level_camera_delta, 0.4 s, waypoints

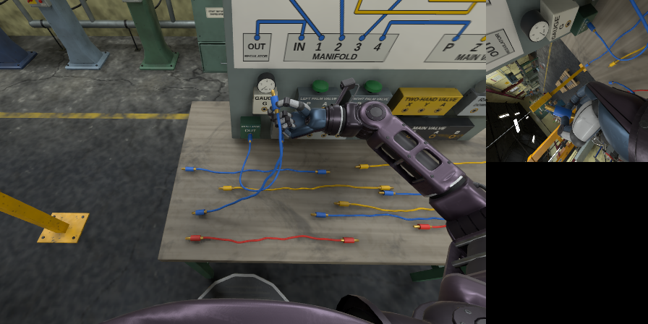R 61 310 352, -87 -50 1, -49 85 22, 3, tips 13 27 90, 16 48 91, 6 38 52, -8 36 47, -18 35 43. Base. Head 2 56. Camera 1446, 0 83 56, 100 0 0

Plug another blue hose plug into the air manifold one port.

R578646535466532472497t505524484i505477482m500500500r500500500l500499501 B500500500
